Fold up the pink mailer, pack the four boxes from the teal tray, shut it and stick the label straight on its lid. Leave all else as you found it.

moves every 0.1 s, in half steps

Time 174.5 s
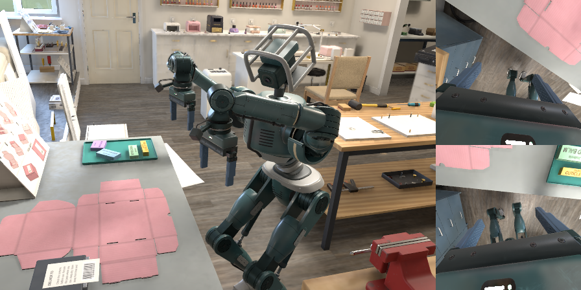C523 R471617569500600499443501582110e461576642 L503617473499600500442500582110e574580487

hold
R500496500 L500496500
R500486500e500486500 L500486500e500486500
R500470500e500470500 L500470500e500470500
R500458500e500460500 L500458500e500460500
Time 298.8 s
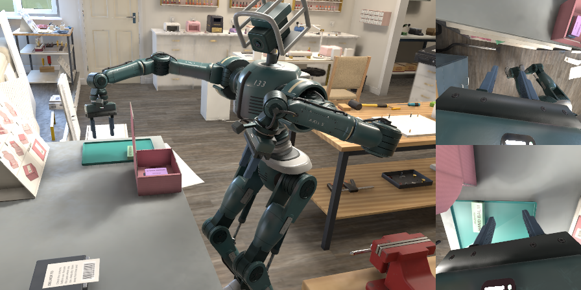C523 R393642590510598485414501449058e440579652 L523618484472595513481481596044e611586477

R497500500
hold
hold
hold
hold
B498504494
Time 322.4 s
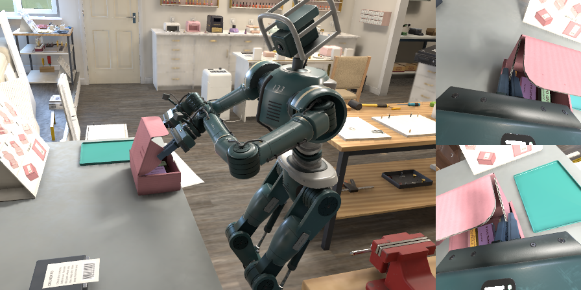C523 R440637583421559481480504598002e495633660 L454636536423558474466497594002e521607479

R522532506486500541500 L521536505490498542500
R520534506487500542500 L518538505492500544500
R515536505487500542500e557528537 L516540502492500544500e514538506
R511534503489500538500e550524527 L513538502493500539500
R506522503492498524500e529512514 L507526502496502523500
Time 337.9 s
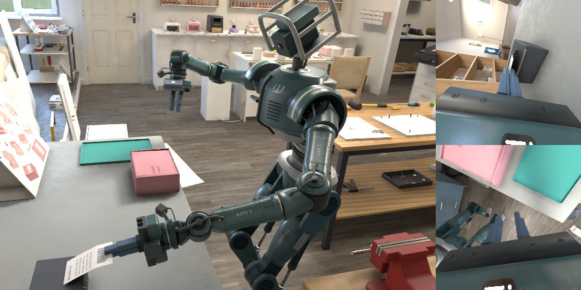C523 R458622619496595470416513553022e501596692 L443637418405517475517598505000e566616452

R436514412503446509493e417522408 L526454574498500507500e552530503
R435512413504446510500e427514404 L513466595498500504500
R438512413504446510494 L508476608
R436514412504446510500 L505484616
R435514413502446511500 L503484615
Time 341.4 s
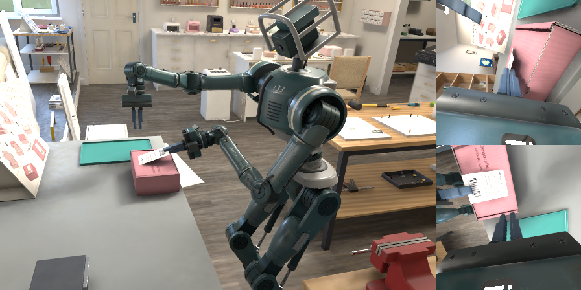C523 R429628580507597477404500472009e475597644 L455643566407525474524597507000e547657524

L506518503
L503506500500500497500
L500500500
hold
hold
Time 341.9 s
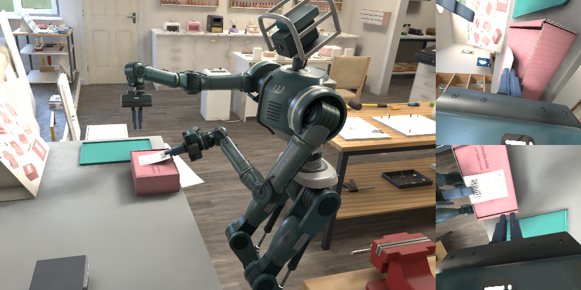C523 R429628580507597477404500472009e475597644 L456646566407528474527596507000e548657524

hold
R509522475501500501500 L497500500
R521544450 L496500501
R525552439503500500500 L496500501500498500500
R524550441503502500500e500516467 L496500501
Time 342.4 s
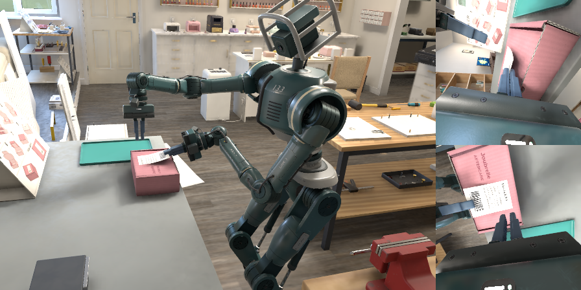C523 R433636570506597479404500472009e475600640 L455646567408527473526596508000e548657525

R521548447503502500500
R517546457503500500500
R509542475
R502534493
R501532501
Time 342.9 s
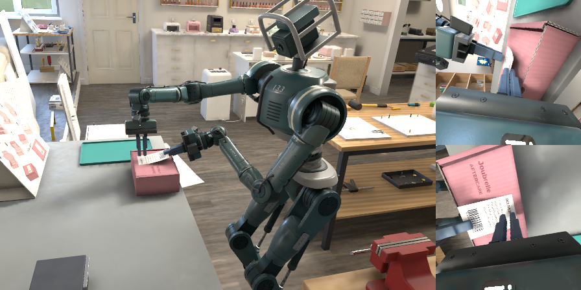C523 R436648562506598480404501473009e476605634 L455646567408527473526596508000e548657525

R500530500
R500518500
R500506500
R500506500
R500506500500500500500
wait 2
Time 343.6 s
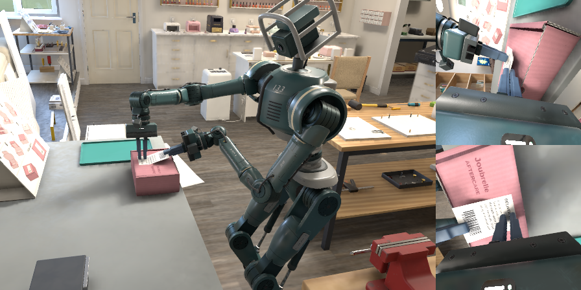C523 R436650562506598480404500473008e476607634 L454646567408527473526596507000e548657525

R500508500 L500496500500500500512
R500510500 L500494500
R500512500
L506498503
L527492508
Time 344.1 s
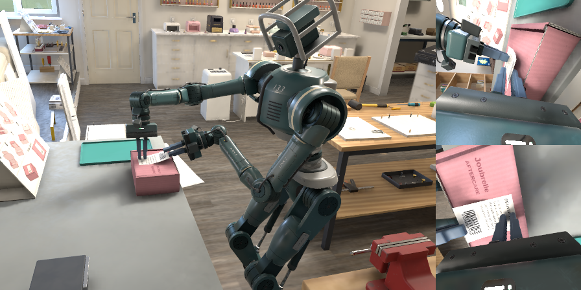C523 R436650562505598480404500473008e476607634 L456645567408527473526596507012e547657525

R500508500 L549484514500500500508
R503494500 L556476516e507504502
R511480503 L557466517500500500520e499500501
R536478510 L557452517e490494507
R557488517 L555446517e478488509
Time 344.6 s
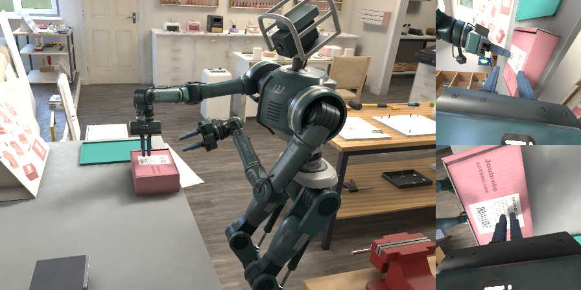C523 R441647564506598480404500473009e476606637 L471635572408527473526596507040e549658526

R545506516 L534464510e479488504
R517518506
R503524500 L499500499
R501522499
hold
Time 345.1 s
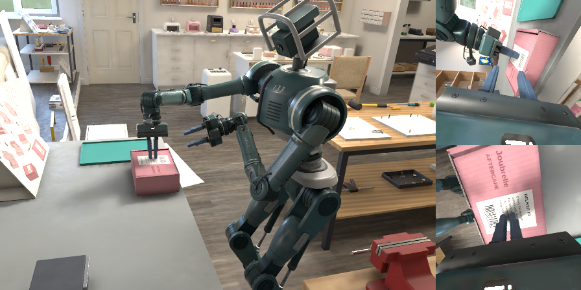C523 R445651565505598480404499473009e477609642 L474632572408527473526596507040e546656527

R503508500
R504494502
R511480503
R536478510
R559490516
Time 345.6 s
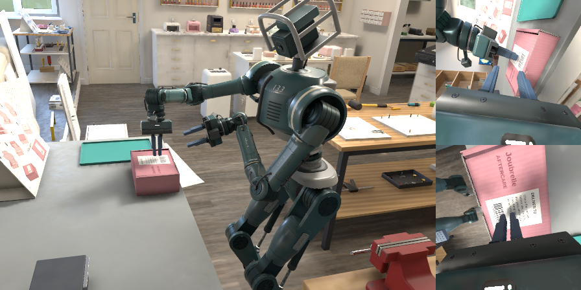C523 R451648567506598480404500473009e478609644 L474632572408527473526596507040e546656527

R545506513
R517518506
R503524500 L500500500
R500522500
R500512500
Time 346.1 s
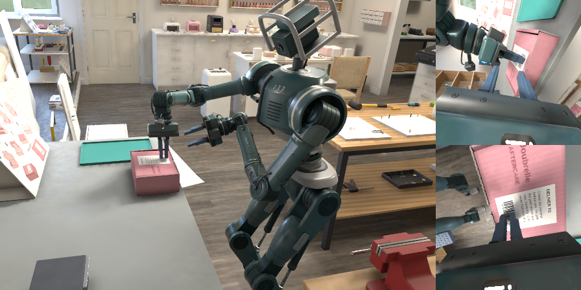C523 R455651568505598480404500473009e479612648 L474632573408527473526596507040e546656527

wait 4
L497500500
hold
L497500500
hold
hold
R499480499
R496452501501500499504e490470498
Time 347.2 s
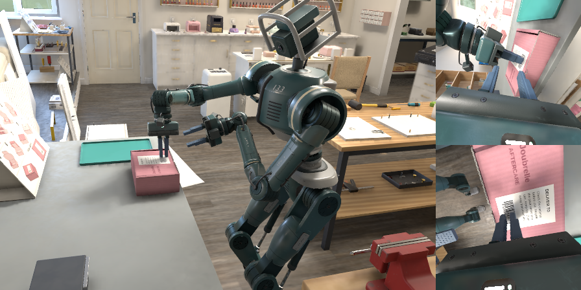C523 R455648568506598480404500473009e479611647 L474632573408527473526596507040e546656527

R487434512
R482438531500500500515
R474446552
R465454568500500500512
R464456575
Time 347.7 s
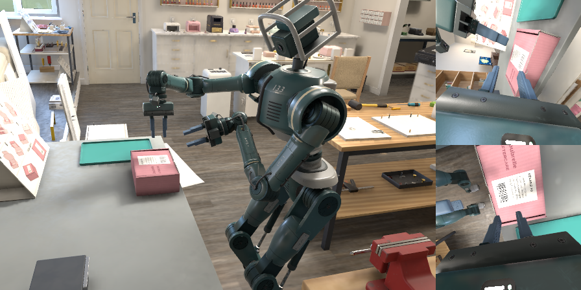C523 R448633580506598480404500473033e478603654 L474632573408527473526596507040e546656527

R464456575500500500512
R464456575
R465460571
R479476545
R494492514
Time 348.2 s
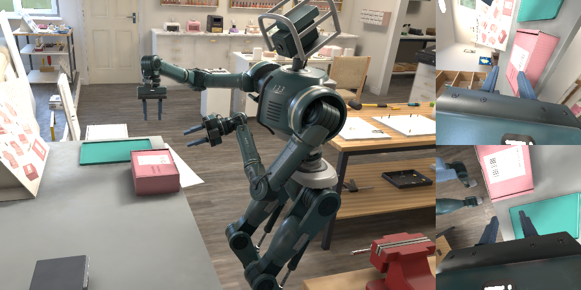C523 R440624596506598480404500473044e480598663 L474632573408527473526596507040e546656527

hold
hold
hold
hold
hold
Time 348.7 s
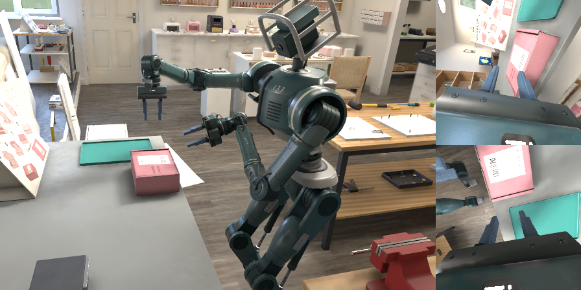C523 R440624596506598480404500473044e480598663 L474632573408527473526596507040e546656527

hold
hold
hold
hold
hold
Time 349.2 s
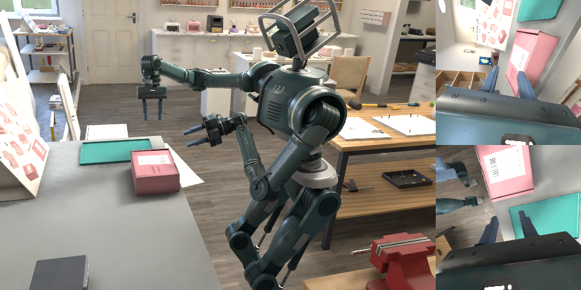C523 R441624596506598480404500473044e480598663 L474632573408527473526596507040e546656527

done
